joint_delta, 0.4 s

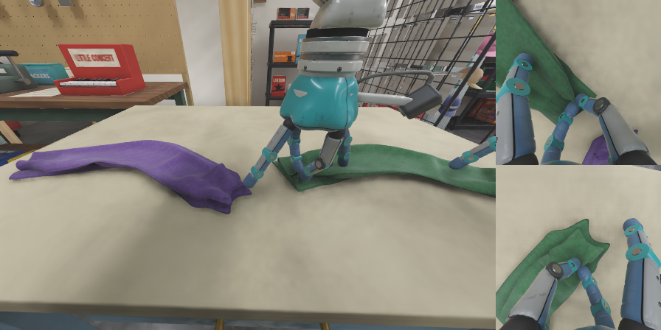R joints 51 94 -60 131 -94 74 89, 331 -384 140, 1 0 -100, -79 61 -1, 0, tips 0 -6 125, 75 0 122, 0 7 125, -75 0 122. L joints 93 10 -81 86 -92 82 -66, 363 -82 138, 0 0 -100, -94 -34 0, 0, tips 0 5 124, 75 0 122, 0 -8 123, -84 0 118. Torso joints 378. Base. Head 0 34. Camera 166 0 283, 82 0 -57, 0 -100 0

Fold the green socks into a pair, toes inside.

R493501497506492493504501t500518488i500500500m500475484r499500500 L496499496506496496506501t500484490i500500500m500521487r499500500 B500500500
